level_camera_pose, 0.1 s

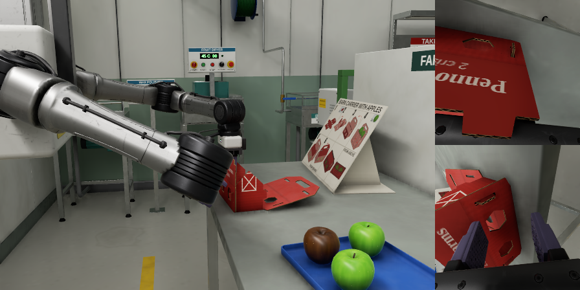R -15 306 973, 74 63 24, -62 77 -14, 58. L 33 278 1122, 0 100 0, -22 0 98, 2. Base. Camera 1209, 0 18 98, 100 2 0
R496576493574563524438577486058 L508569530500600500478500598002 B500500500

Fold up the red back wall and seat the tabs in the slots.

R499576481562573529428568483094 L508569530500600499478501598000
